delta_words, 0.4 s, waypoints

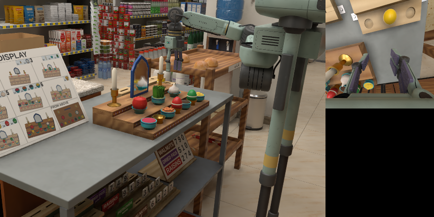R 67 346 1683, 0 100 -2, 68 1 73, 56. Base. Camera 475, 2 31 95, 100 -5 0

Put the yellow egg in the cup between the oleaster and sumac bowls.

R left 55 down 29 away 90 tipaway 1 ccw 13 B500500500
